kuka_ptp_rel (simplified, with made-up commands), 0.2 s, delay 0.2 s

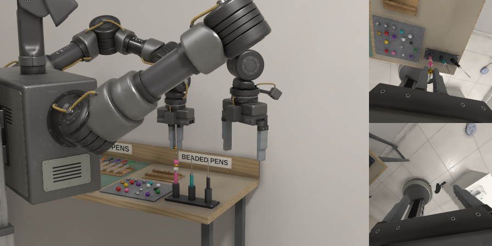R joints 143 46 -128 122 -75 31 158, 428 -347 278, 0 0 -100, 0 -100 0, 110. L joints 115 10 -115 92 -69 24 16, 544 101 180, 0 0 -100, 43 -90 0, 13. Torso joints 669. Camera -478 -1349 640, 58 79 -21, 81 -59 -1

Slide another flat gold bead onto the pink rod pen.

R: PTP_REL {A1 -0.05, A2 -0.06, A3 -0.01, A4 -0.08, A5 0.01, A6 0.01, A7 -0.03}
L: PTP_REL {A1 -1.37, A2 -0.02, A3 -0.34, A4 0.00, A5 0.58, A6 -1.35, A7 0.11}
L: GRIP(10.0)
